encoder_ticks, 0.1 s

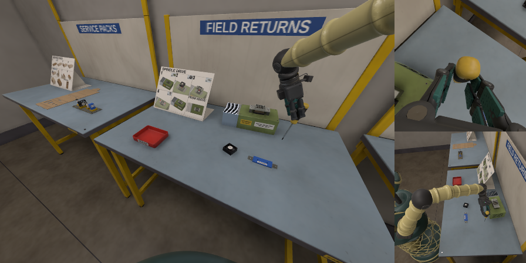R joints 149 9 22 93 -50 -73 118, 785 -229 181, 7 -48 -87, -99 -15 1, 32. Torso joints 412. Base. Camera 134 26 476, 77 24 -59, 30 -95 0
3740,2154,2295,3107,1475,1216,3390,32,412,0,0,2048

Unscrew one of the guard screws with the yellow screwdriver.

3730,2095,2266,3111,1446,1244,3398,17,412,0,0,2048
